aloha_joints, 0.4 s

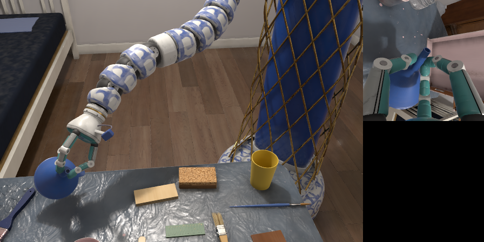R joints 52 8 -31 11 -18 -12 3, 993 -171 151, 86 18 -49, 47 -66 59, 9, tips 0 -22 146, 8 5 143, -4 5 145. Torso joints 619. Camera 1243 420 732, -61 -51 -60, -64 77 0
[0.906, 0.133, -0.548, 0.192, -0.307, -0.206, 0.060, 0.06, 0.000, -0.022, 0.146, 0.008, 0.005, 0.143, -0.004, 0.005, 0.145, 0.619]

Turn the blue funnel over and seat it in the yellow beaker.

[0.687, 0.156, -0.508, 0.225, -0.607, -0.243, 0.138, 0.00, 0.000, -0.004, 0.138, -0.007, -0.004, 0.134, 0.012, -0.009, 0.132, 0.619]
